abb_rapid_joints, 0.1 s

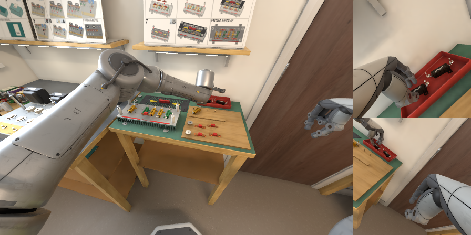R joints 142 138 -113 130 -99 88 -144, 367 -474 138, 0 1 -100, 95 -31 0, 8, tips 16 33 134, 16 68 136, 7 47 80, -11 43 71. L joints 107 8 -107 68 59 -39 84, 755 -250 36, 23 -7 -97, -86 44 -23, 20, tips 16 -33 134, 26 -69 135, 7 -68 135, -11 -43 71. Torso joints 564. Base. Head -5 41. Camera 139 -11 421, 75 -6 -65, -8 -100 0
T_ROB_R: MoveAbsJ [141.5,137.5,-113.1,129.8,-98.7,87.7,-144.2], vmax, fine, tool0;
T_ROB_R: g_MoveTo 8.5;
T_ROB_R: Set_thumb [15.6,32.9,134.1];
T_ROB_R: Set_index [16.5,68.0,135.7];
T_ROB_R: Set_middle [7.0,47.1,80.1];
T_ROB_R: Set_ring [-11.0,43.3,71.0];
T_ROB_L: MoveAbsJ [107.2,8.5,-107.1,68.1,58.8,-39.1,83.6], vmax, fine, tool0;
T_ROB_L: g_MoveTo 19.6;
T_ROB_L: Set_thumb [15.7,-32.8,133.8];
T_ROB_L: Set_index [25.6,-68.8,135.4];
T_ROB_L: Set_middle [7.2,-68.4,134.9];
T_ROB_L: Set_ring [-10.8,-43.2,70.7];
Set_torso [563.5];
Set_base [0.0,0.0,0.0];
Set_head [-4.7,40.6];

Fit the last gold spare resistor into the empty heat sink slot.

T_ROB_R: MoveAbsJ [141.6,137.5,-112.9,129.8,-98.6,87.8,-144.2], vmax, fine, tool0;
T_ROB_R: g_MoveTo 8.3;
T_ROB_R: Set_thumb [15.5,33.0,134.1];
T_ROB_R: Set_index [16.3,67.7,135.6];
T_ROB_R: Set_middle [7.0,47.2,80.3];
T_ROB_R: Set_ring [-11.0,43.2,71.1];
T_ROB_L: MoveAbsJ [110.9,10.1,-105.2,72.0,63.2,-46.7,88.7], vmax, fine, tool0;
T_ROB_L: Set_thumb [15.8,-32.5,133.8];
T_ROB_L: Set_index [25.6,-69.2,135.4];
T_ROB_L: Set_middle [7.1,-67.9,134.9];
T_ROB_L: Set_ring [-10.8,-43.1,70.8];
Set_torso [562.7];
Set_base [0.0,0.1,0.0];
